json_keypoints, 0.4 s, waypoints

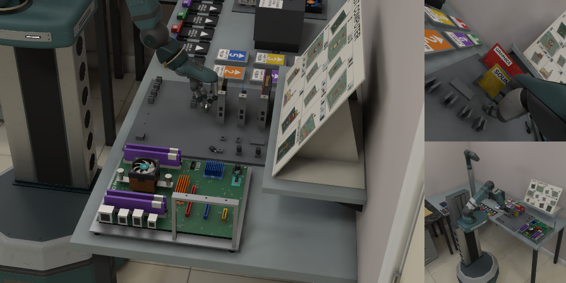R 129 562 23, 8 13 -99, 5 99 14, 0, tips 15 39 124, 17 53 125, 7 43 73. Base. Camera 1632 782 1040, -79 -11 -60, -15 99 2
{"arm": {"points": [118.5, 546.4, 141.5, 128.1, 552.5, 21.7, 129.2, 572.3, 24.4], "thumb": [15.3, 38.6, 124.1], "index": [16.7, 52.6, 125.5], "middle": [6.6, 43.4, 72.9]}, "base": [0.0, 0.0, 0.000]}

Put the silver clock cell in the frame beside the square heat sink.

{"arm": {"points": [119.3, 546.8, 147.4, 128.0, 552.6, 27.4, 129.2, 572.6, 30.2], "thumb": [16.4, 46.5, 121.9], "index": [17.7, 45.1, 122.9], "middle": [6.6, 43.4, 68.8]}, "base": [0.2, 0.0, 0.000]}
